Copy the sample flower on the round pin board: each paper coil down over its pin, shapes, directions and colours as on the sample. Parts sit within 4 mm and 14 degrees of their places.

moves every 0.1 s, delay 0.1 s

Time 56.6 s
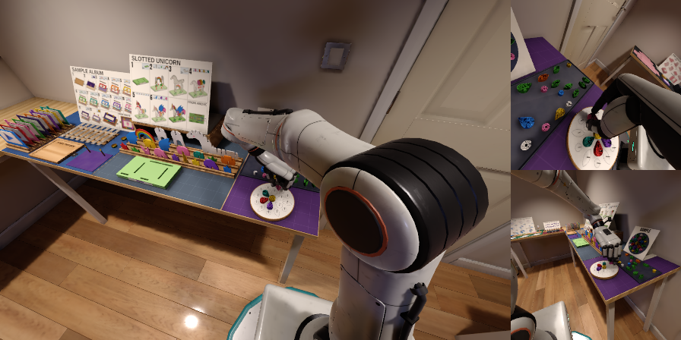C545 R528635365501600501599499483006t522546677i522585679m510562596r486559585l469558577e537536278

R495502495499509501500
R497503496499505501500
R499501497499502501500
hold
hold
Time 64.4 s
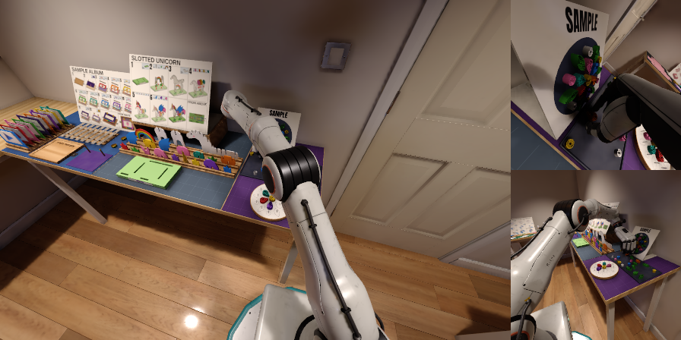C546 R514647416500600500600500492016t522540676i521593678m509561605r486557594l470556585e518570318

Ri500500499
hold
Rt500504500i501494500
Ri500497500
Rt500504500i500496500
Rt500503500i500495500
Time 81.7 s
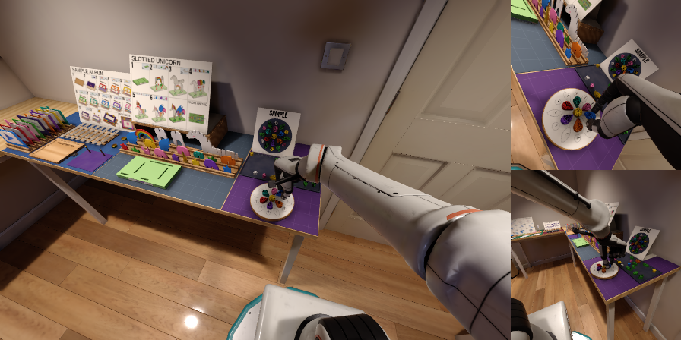C545 R531636358500600500476500597006t521547677i522586678m509563596r486558585l469557578e553531232

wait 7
R500500500
hold
hold
R501500499500502500500
R502501499501504500500
R502502499501503500500
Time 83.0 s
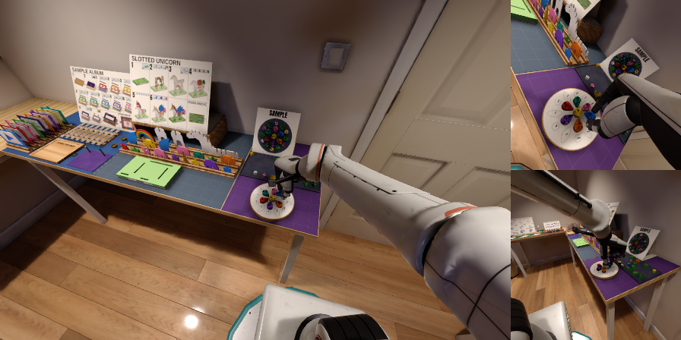C545 R531636358500600500478500598006t521547677i522586678m509563596r486558585l469557578e553531231

R501503500t501505499i500496500m500500499
R501504500t500502500i500499500
R501504500t500499500i500500499m500500501
R501503500t500498500i500501499m500500501
Rt500498500i500502500
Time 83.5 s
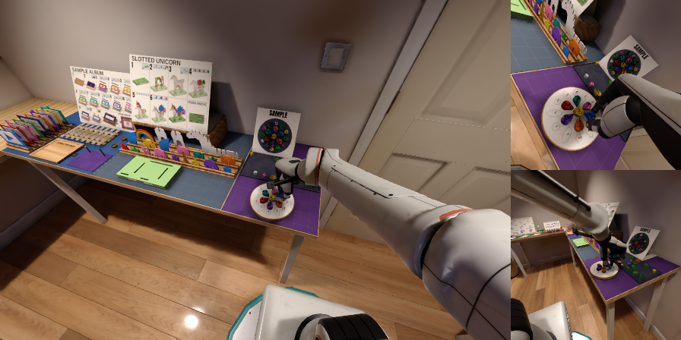C545 R531638358500600500480499598008t521546677i522586678m509563596r486558585l469557578e553531232

Rt500498499i499503500
Rt500496500i499504500
Rm500500503r500500503l500500502
Rt500498500
Rm499500503r500500503l500500502
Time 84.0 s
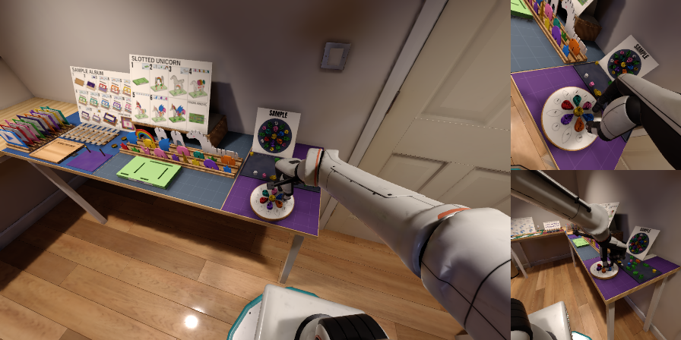C545 R531638358500600500480499598014t521541677i521591678m509563598r486558587l469557579e553531232

Rm499500503r500500503l500500502
Rm500500503r500500503l501500502
R500498499m500500503r500500503l501500502
R500496499t500498500i500502500m500500503r500500503l501500502
R501494500l500499502
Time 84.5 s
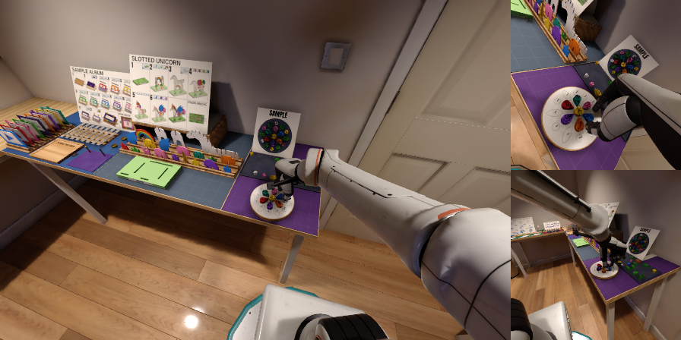C545 R531638358500600500480500598014t521541677i521592678m509562603r486558592l469557582e553531232

R501493501500501500500t500498500m499500502
R503494504t500494500i500506500l501499501
R507495510500502500500r500500501l501499501
R512497518499505500500
R516499526499507500500
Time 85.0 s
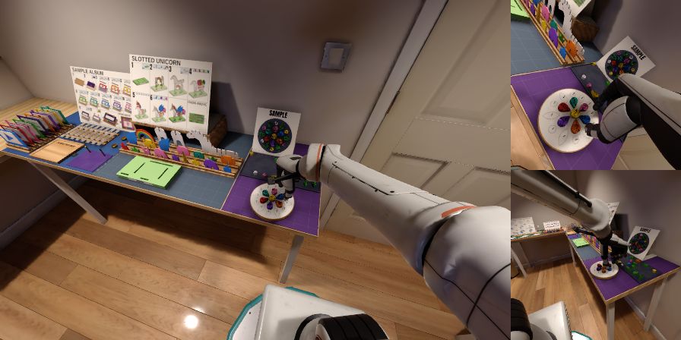C545 R533635361500600500483500598024t521535677i522598678m508562605r486557594l470556584e553531235

R520499532500508500500
R523499535501508499500
R521502532501508499500
R516506525501507499500
R510509516
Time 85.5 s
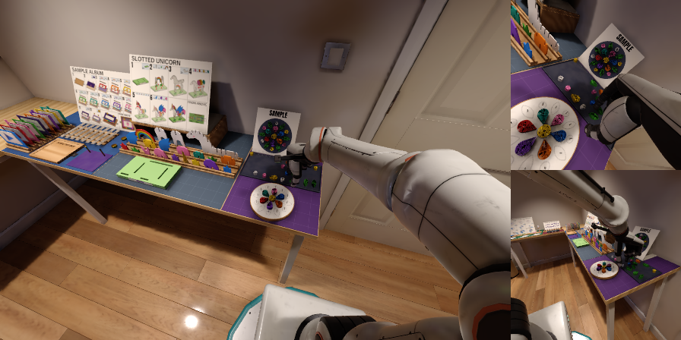C545 R543636378499600499497501600025t521534677i522599678m508562605r486557594l470555585e551530252

R506509509502502499500
R504507504502502500500
R502504500501501500500
hold
R500500499
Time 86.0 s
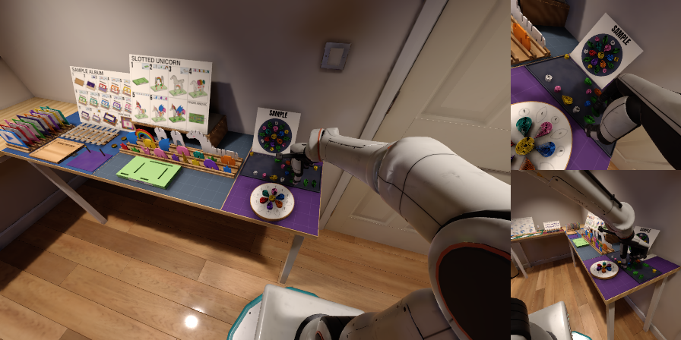C545 R546640381500600500500500600025t521534677i522599678m508562605r486557594l470555585e551530255

hold
hold
Rm500499500
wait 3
R498500499
R495500499500499500500t500504500i499497500
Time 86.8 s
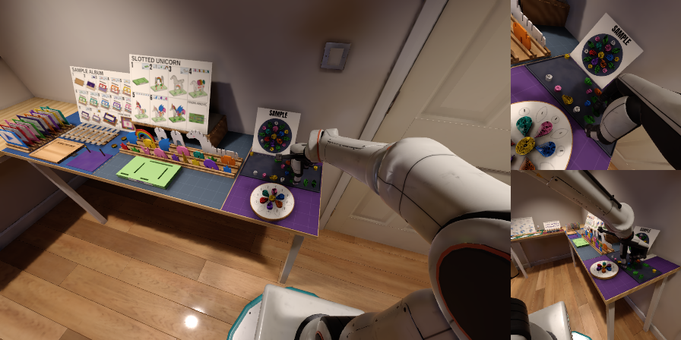C545 R545640381500600500500500600025t521534677i522599678m508562605r486557594l470555585e551530255

R494500498t500506500i499495500
R495500498
R497502499t500505500i500494500
R499506499t500502499i500497499m500501500
R500508499t501503499i501496499m500501498r500500497l501500498
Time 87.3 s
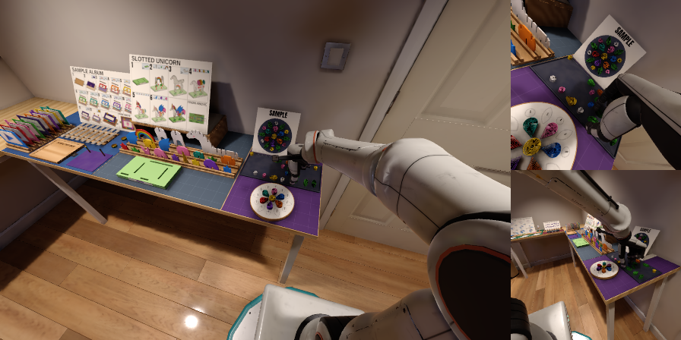C545 R543642381500600500500500600014t521541677i522593678m509561605r486557594l470555585e551530256

R500506499t501500500m499501501r500500499l501500500
R502503500t500502500i500497500m499500499r500500498l500500499
R504501500i500498500m500500497r500501497l500501498
R505500500m500500496r500500496l500501497
R505499499i500500501m499500503r500500502l501500502
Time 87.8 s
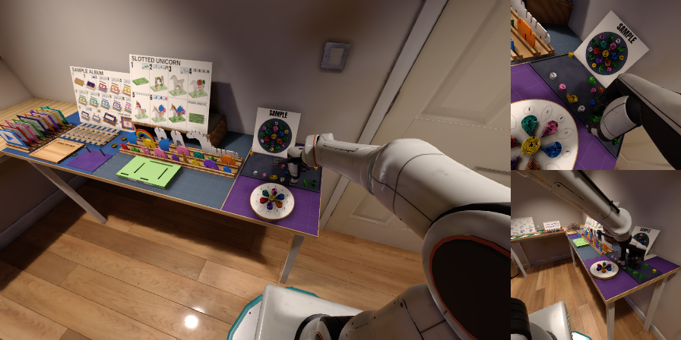C545 R544644381500600500500500600011t521543676i523590678m508562601r486558590l470556581e551530257

R504499499t500503500i501497500
R504499500t500502500i501498500m499500502r500500502l500500502
R503499501t500500501m500500501r500500501l500500501
R501499503t500499500i500499500
R500500504t500502499i500497499m500500498r500500498l501500498
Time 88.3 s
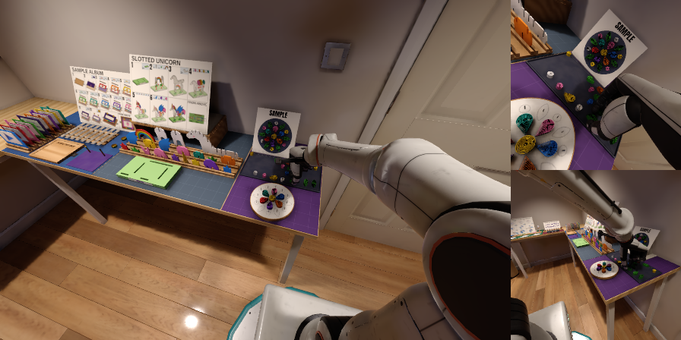C545 R546643382500600500500500600009t521545677i524588678m507561605r486557593l470556585e551530257

R500501505t500502500i500499500m499501500r500499500l501500500
R500502503t500503500i500499500m499500498r500500498l500500498
R500502501m499500497r500501497l500500498
R501501499t500499500m499500502r500500501l500500501
R501501499i501501500m499500503
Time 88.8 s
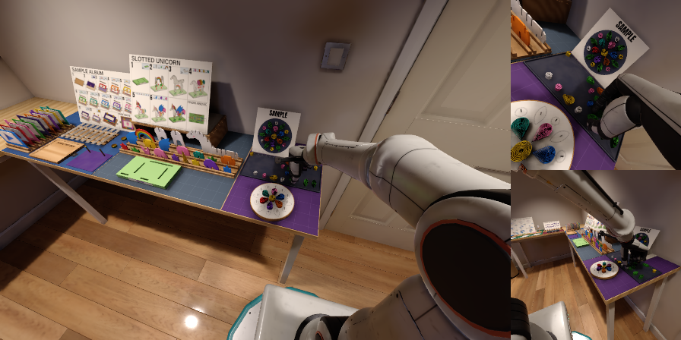C545 R546645383500600500500500600005t522548676i524586678m506562603r486557591l470556582e551530259

Rm499500503
Ri502501500
Rt500502500i500499500
Rt500504500i500498500
hold
Rt500504500i500497500m499500500
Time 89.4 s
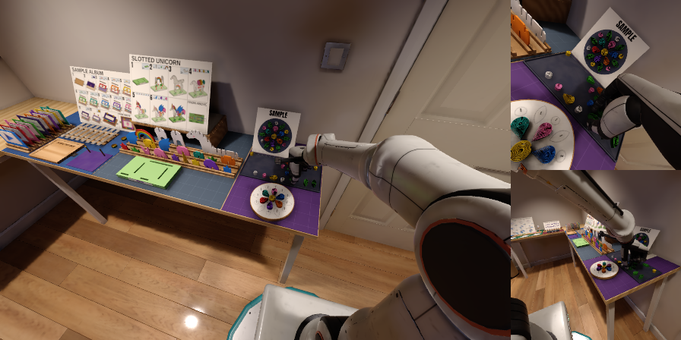C545 R546645383500600500500500600003t522549676i526585678m506562605r486557593l470556584e551530259

Rt499503500
Rt500503500i500497500m501500500
Rt500499500i499497500
Rt500502499i498498499m501500499r500500499l500500499
Rm501500496r500501497l500500497
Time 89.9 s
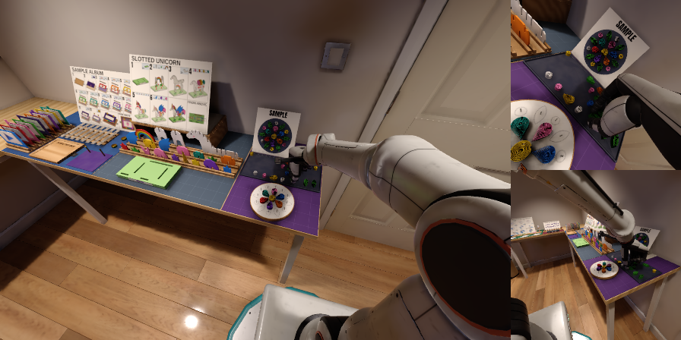C545 R546645383500600500500500600000t521550676i525583678m506562605r486557593l470556584e551530259

Rt501505499r500500496l501500496
Rt500502500i499500500m501500496r500501496l501501497
Ri499500500m501500496l501501498
Rt500501501i499499501m501500504r500500505l500500504
Rt500493501i499505501m500499505r500498504l500500502
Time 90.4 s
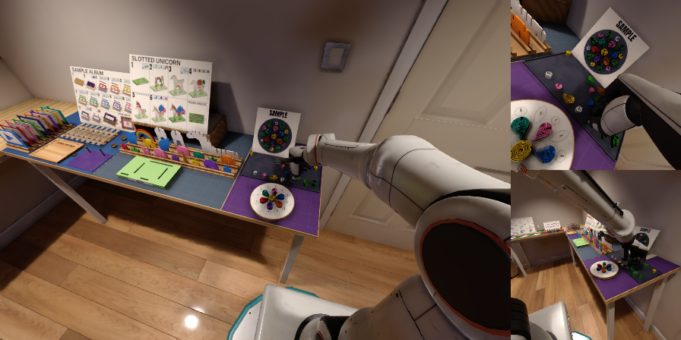C545 R546645383500600500500500600000t521554676i524581677m508562601r486558590l470556581e551530259

Ri498505501m501500504r500500503l500500503
R500498499m501500501r500500501l500499502
R500494499i499502500
R500491499t500498500i500502500
R501488499t500493500i499507500
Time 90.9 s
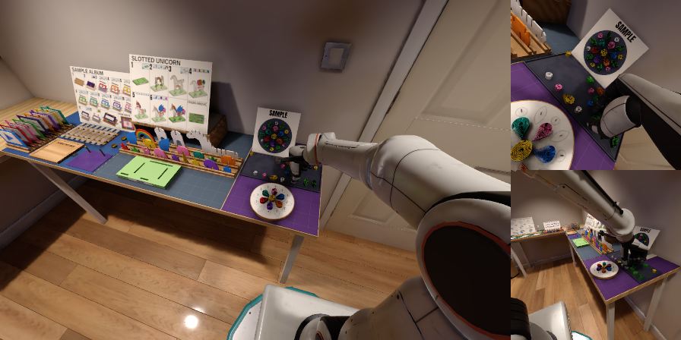C545 R545643383500600500500500600005t521547677i522586678m509562605r486557594l470555585e551530258

R501487500t500488500i499512500
R501489500t500489500i499512500
R500492499t500493500
Ri500503500
hold
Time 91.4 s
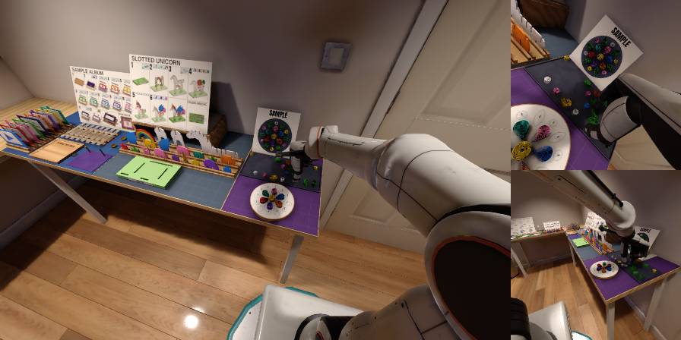C545 R546638383500600500500500600025t521534677i521599678m509562605r486557594l470555585e551530256

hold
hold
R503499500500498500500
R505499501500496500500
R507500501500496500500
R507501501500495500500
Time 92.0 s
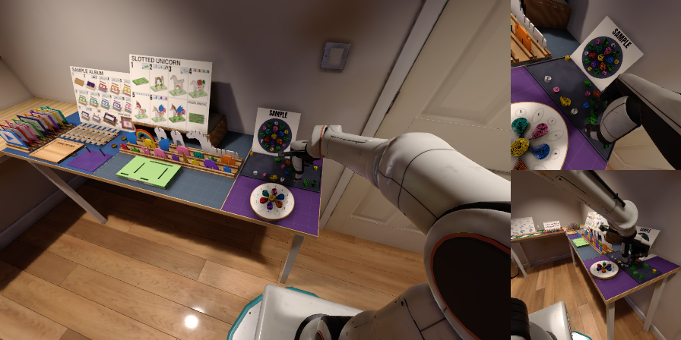C545 R547639384500600500495500600025t521534677i522599678m509562605r486557594l470555585e552530257

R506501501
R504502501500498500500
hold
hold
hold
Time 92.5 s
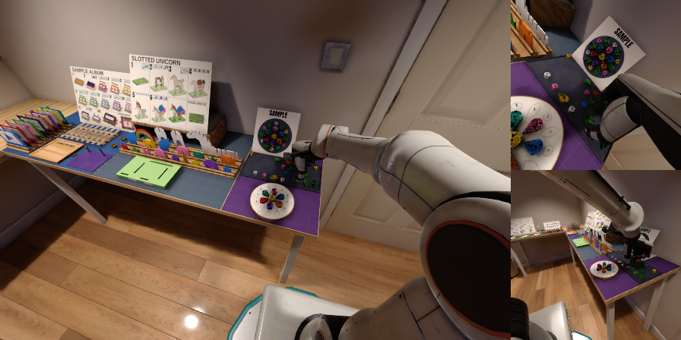C545 R549640384500600500491500600025t521534677i522599678m509562605r486557594l470555585e552530258

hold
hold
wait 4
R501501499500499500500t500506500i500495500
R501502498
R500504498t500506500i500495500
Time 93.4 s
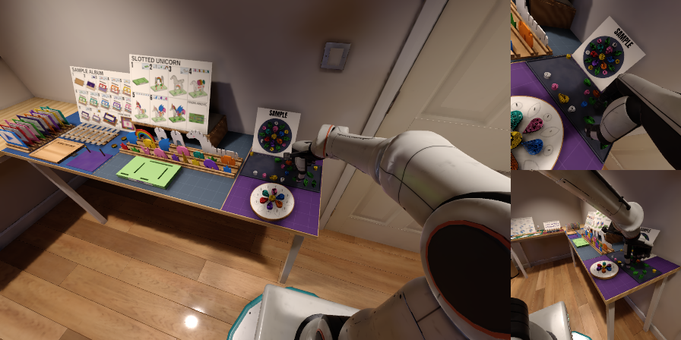C545 R549640384500600500491500600021t521537677i522597678m509561605r486557594l470555585e552530259

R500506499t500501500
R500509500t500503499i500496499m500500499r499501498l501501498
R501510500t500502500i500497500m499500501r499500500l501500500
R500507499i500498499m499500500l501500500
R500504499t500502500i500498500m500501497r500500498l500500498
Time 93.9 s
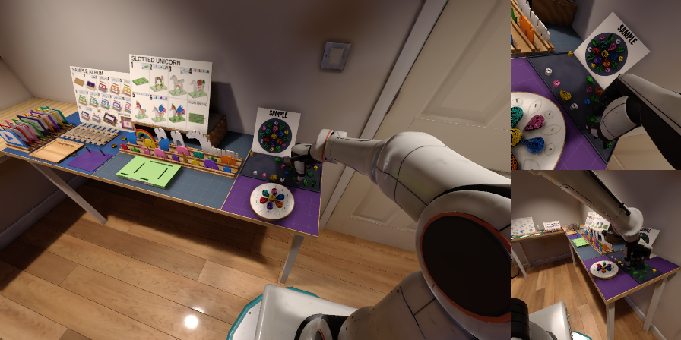C545 R549644384500600499490501600013t522542676i522592678m509561605r486557593l470555584e552530261

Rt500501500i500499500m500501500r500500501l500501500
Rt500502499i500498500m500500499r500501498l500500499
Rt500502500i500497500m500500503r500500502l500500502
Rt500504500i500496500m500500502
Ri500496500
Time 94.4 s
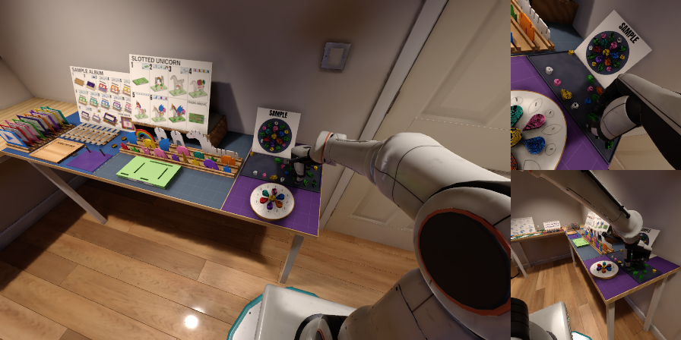C545 R549645384500600500491500600008t522545676i522588678m509562605r486557594l469556585e552530261

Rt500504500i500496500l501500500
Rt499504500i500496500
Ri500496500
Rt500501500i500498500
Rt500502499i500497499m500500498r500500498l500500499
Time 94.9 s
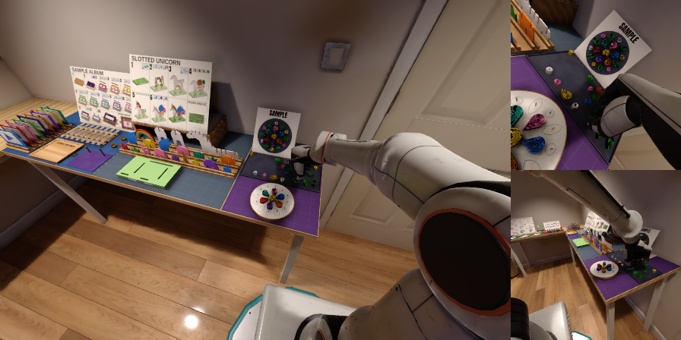C545 R549645384500600500491500600003t521549677i522584678m509562606r486557594l470556585e552530261

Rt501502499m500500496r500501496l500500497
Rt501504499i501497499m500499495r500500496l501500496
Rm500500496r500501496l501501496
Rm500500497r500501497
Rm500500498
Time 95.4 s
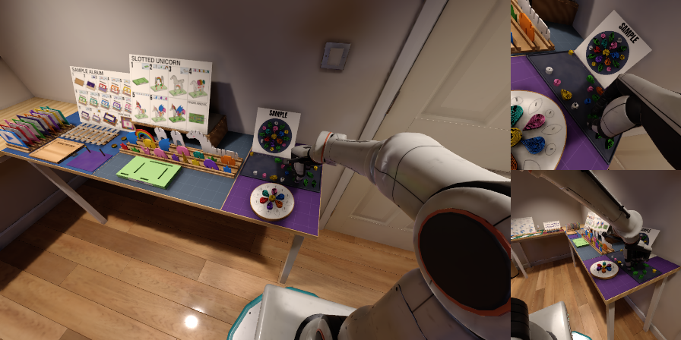C545 R549645384500600500491500600002t522549676i523583678m509562600r486558588l470557580e552530261

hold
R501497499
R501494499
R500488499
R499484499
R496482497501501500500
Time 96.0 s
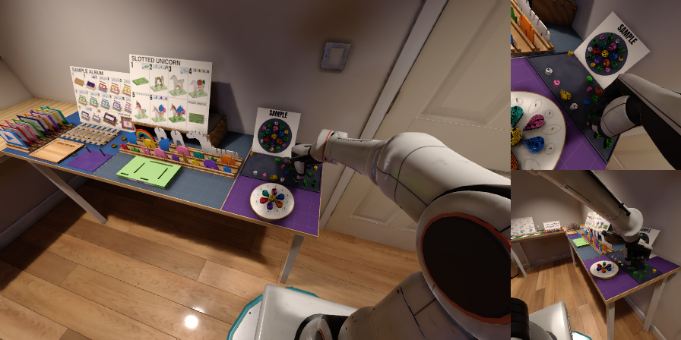C545 R549642384500600500491500600002t522549676i523583678m509562599r486558588l470557580e552530259

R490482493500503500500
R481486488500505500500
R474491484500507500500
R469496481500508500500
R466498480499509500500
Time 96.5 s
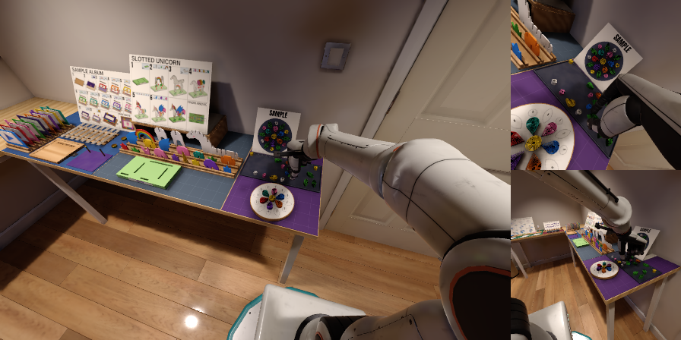C545 R540635378500600501499499600002t522549676i523583678m509562599r486558588l470557579e551530249

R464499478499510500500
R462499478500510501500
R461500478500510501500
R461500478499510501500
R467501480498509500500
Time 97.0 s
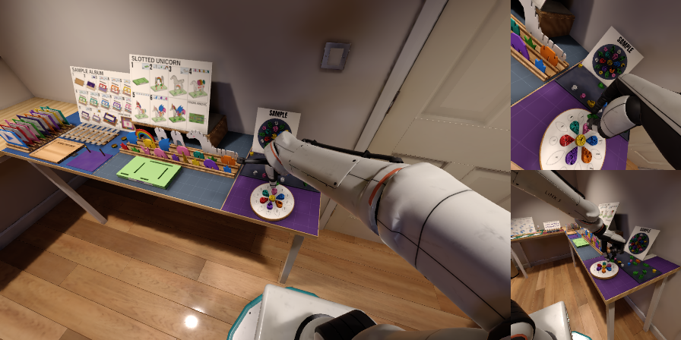C545 R519634367500600501518498598002t522549676i523583678m509562599r486558588l470557579e554530244

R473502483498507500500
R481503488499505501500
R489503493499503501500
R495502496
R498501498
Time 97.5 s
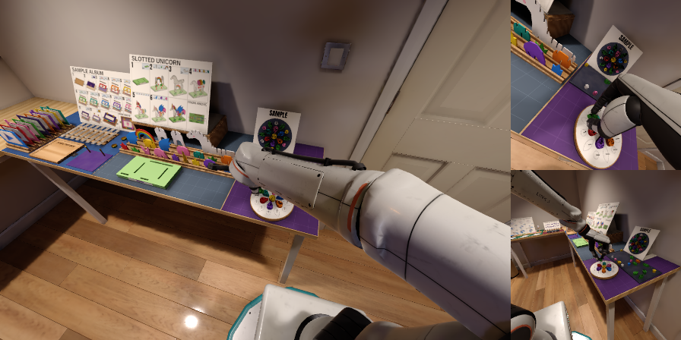C545 R508635360501600501528499596002t522549676i523583678m509562599r486558588l470557579e554530246

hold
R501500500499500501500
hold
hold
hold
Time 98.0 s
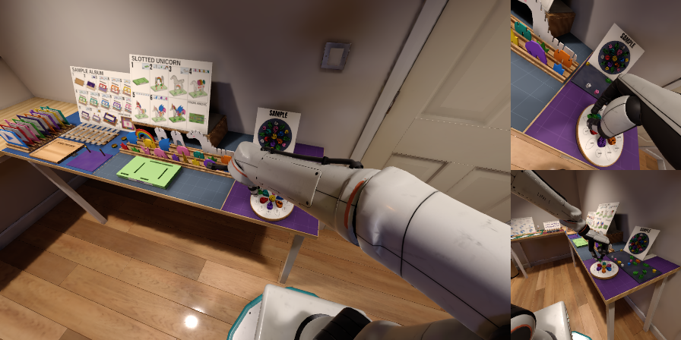C545 R508636360500600500528500596002t522549676i523583678m509562599r486558588l470557579e554530246

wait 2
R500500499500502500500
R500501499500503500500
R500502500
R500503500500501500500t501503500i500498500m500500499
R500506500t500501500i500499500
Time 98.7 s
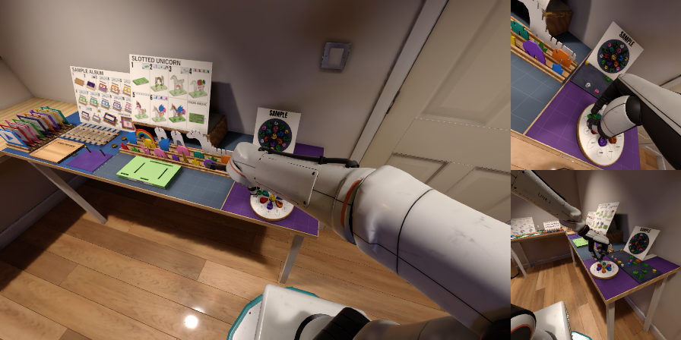C545 R507636360500600500531500595002t522549676i523583678m509562599r486558588l470557579e553530247

R501508499t500499500i500501500m500500501
R501507499t500498500m500500501
R501505500t500498500i500502500
R500503500t500498500i500503500
Rt500498500i499503500m500500501r500500501l500500501
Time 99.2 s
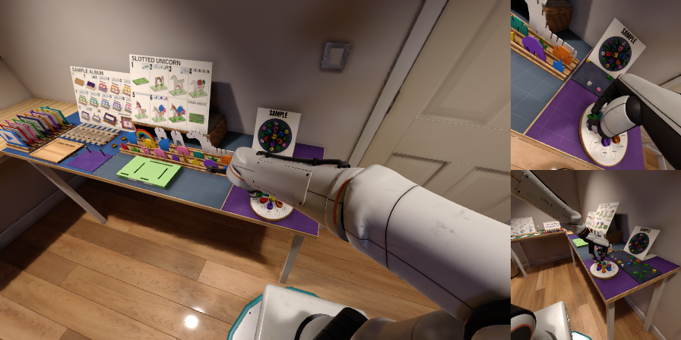C545 R507640360500600500531500595005t522547677i523585678m509562599r486558588l470557579e552530249

Rt500498500i499503500m500500503r500500503l500500502
R500499500l500499503
Rm500500503r500500503l500499503
Rm499500503r500500503
Rl501500502
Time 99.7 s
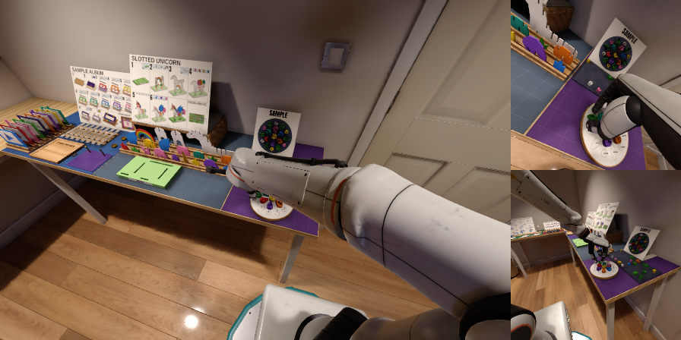C545 R507640360500600500531500595009t521545677i522588678m509562603r486558592l469556583e552530249

R501498499m500500502r500499502
R501496499t500498500i499502500m500500501
R500493499t500497500i499503500
R500492499t500498500i499502500
R501491499t500496500i500504500
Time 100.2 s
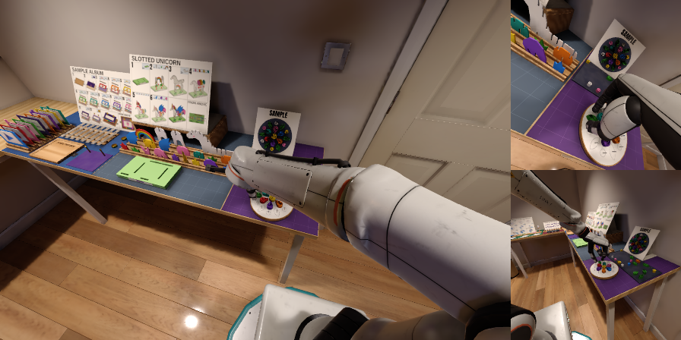C545 R507638360500600500531500595012t521543677i522590678m509562606r486557594l470556585e552530248

R502490500t500498500i500502500
R506492505t500493500i500507500
R511495510500499500500t500493500i499507500
R519498518500498500500
R527498524500498500500
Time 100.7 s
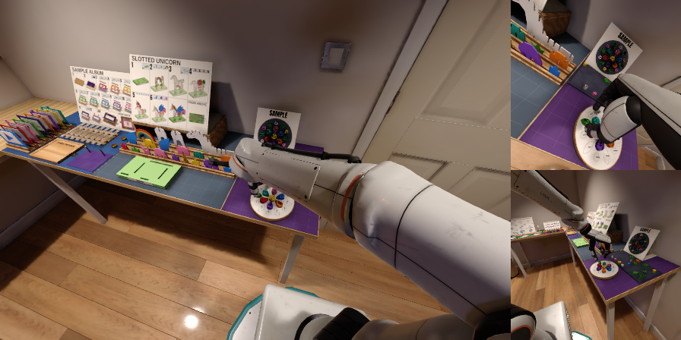C545 R511635364500600500530501595024t521534677i522598678m509562606r486557594l470556585e552530248

R533498530501498500500
R538498535501497500500
R540499536501497499500
R540499536501497499500
R540499537502497500500
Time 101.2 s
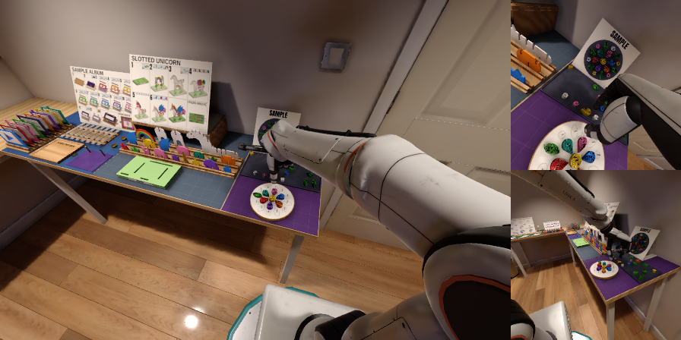C545 R530635383500600498524502597025t521534677i521598678m509562606r486557594l470556585e550530257

R538499535502497500500
R533502530502498499500
R527505525502498499500
R519508516
R512509509
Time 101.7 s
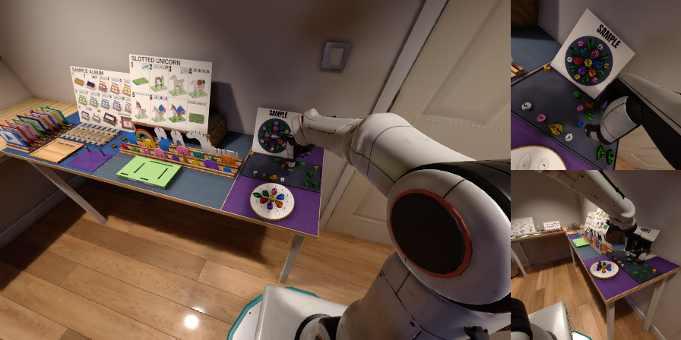C545 R546637398500600499520501598025t521534677i521598678m509562606r486557594l470556585e550532269

R505507503
R502504501
hold
hold
hold
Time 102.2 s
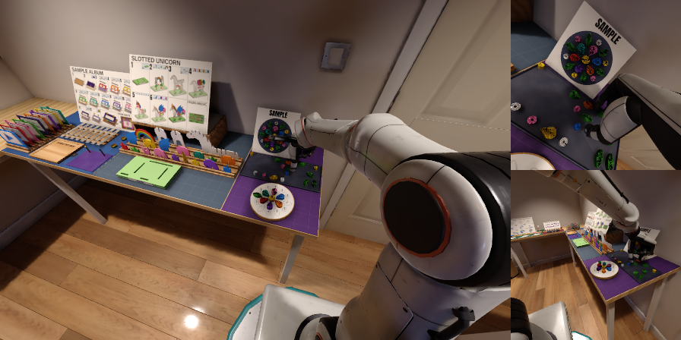C545 R547640399500600500520500598025t521534677i521598678m509562606r486557594l470556585e550532271

hold
hold
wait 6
R504500497500499500500t500507500i500494500
R507501495
R506504496t500507500i500494500
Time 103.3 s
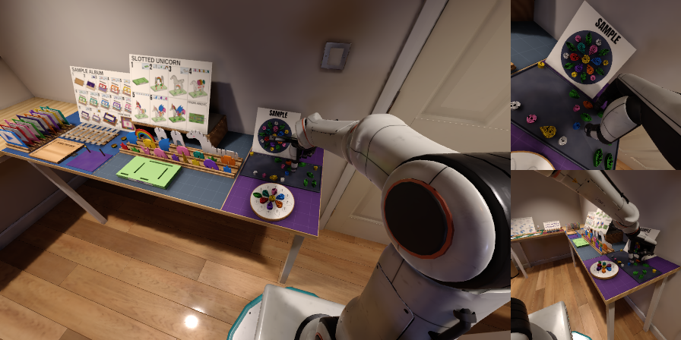C545 R549640398500600500519500598018t521539677i522594678m509562605r486557594l470556585e551532270

R502506498t500503499i500496499m500500499r500500499
R500508499t500503499i500496499m500500497r500501497l500500497
R500508499t500501500i500498500m500500501r499500500l500499500
R500507499t500502500i500498500m500500499r500500498l500500499
R499503499t500501500m499500497r500501497l500500498
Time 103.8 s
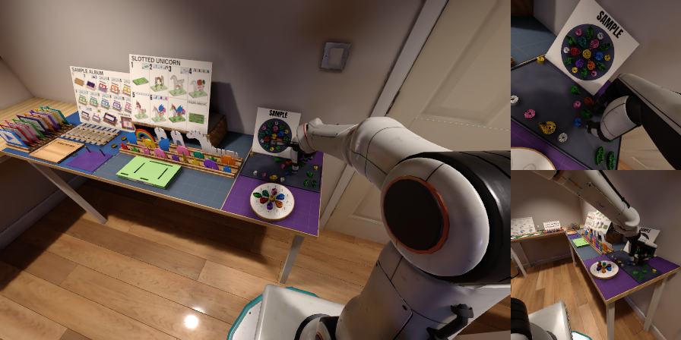C545 R549644398500600500519500598012t521543676i522590678m509562604r486557593l470555584e551533272

R497500500t500499500i500501500m499500501r500500501l500500501
R496499500i500501500
R497500500
R498500500
hold
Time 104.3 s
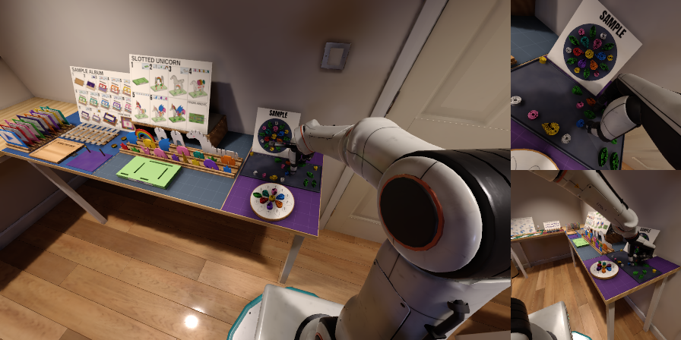C545 R547645398500600500519500598012t521542676i522590678m508561605r486557594l469555585e550533272

R500499499
Rt500502500i501498500m499500500
Rt500504500i501496500
Rt500504500i501496500
Rt500504500i501496500
Rt500503500i501496500
